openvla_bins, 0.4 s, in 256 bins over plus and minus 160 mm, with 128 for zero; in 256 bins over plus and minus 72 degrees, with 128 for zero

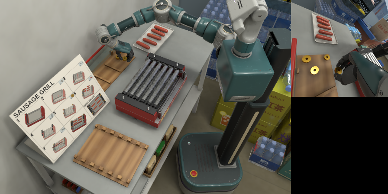R -119 -222 1591, -2 61 79, 96 -22 19, 19, tips 16 31 124, 22 65 125, 3 65 126, -13 60 122, -28 62 109. Base. Camera 1196, 1 -61 -79

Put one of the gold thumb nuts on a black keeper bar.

128 165 66 128 82 69 11 128 129 128 128 127 127 128 127 127 128 128 128 128 128 128 128 128 128
